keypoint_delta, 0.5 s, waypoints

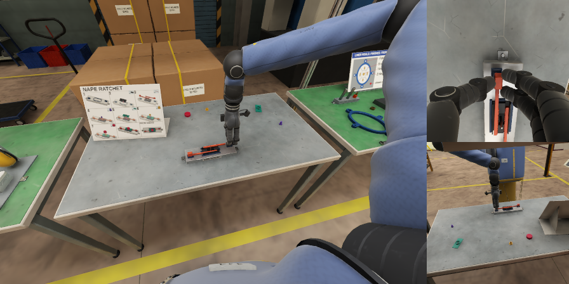R 80 553 553, 0 100 -6, 20 -5 -98, 7, tips 0 -15 176, 15 15 178, -15 15 178. Base. Camera 620, 0 72 70, 100 0 0

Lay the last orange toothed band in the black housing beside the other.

R500500503501501492499501506t500512495i500491497m500491497
